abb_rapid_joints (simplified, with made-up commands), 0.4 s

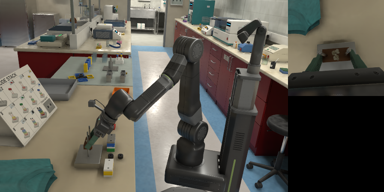R joints -54 21 98 -35 38 62, 471 341 86, 55 16 -82, 28 -96 0, 69. Torso joints 252. Base. Camera 65 1204 664, 20 -91 -37, -97 -23 4
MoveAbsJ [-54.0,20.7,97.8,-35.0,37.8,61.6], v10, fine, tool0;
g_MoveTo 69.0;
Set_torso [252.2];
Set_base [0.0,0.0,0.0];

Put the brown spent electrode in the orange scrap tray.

MoveAbsJ [-54.5,16.7,89.8,-28.6,48.4,53.0], v200, fine, tool0;
g_MoveTo 63.3;
Set_base [0.0,-0.2,0.0];
